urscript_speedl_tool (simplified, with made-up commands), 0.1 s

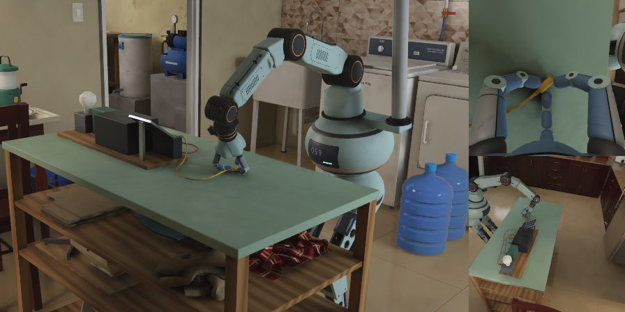R 20 556 1745, 19 85 49, 96 -26 8, 24, tips 0 -20 133, 17 10 133, -17 10 133. Base. Camera 565, 1 28 96, 100 -3 0

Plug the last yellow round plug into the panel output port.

speedl(in_tool([0.000, 0.000, 0.000, 0.00, 0.00, 0.00]), a=5)
rq_move(216)
set_thumb([0.000, 0.027, -0.002])
set_index([-0.021, -0.011, -0.001])
set_middle([0.022, -0.010, -0.001])
set_base([0.000, 0.000, 0.00])
